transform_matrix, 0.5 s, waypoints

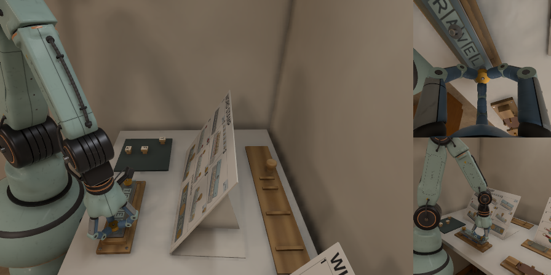R 170 -187 51, 0 0 -100, 42 -91 0, 20, tips 0 -17 132, 16 9 132, -15 8 132. Base. Camera 331 -625 618, 14 81 -58, 99 -16 1
matrix: 0.908 0.420 -0.002 0.170 0.420 -0.907 0.003 -0.187 0.000 -0.004 -1.000 0.051; gripper: 0.020; thumb: 0.000 -0.017 0.132; index: 0.016 0.009 0.132; middle: -0.015 0.008 0.132
base: 0.000 0.000 0.000

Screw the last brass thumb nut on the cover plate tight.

matrix: 0.920 -0.393 -0.003 0.170 -0.393 -0.920 0.003 -0.188 -0.004 -0.002 -1.000 0.052; gripper: 0.005; thumb: 0.000 -0.003 0.121; index: -0.005 -0.003 0.113; middle: 0.006 -0.003 0.113
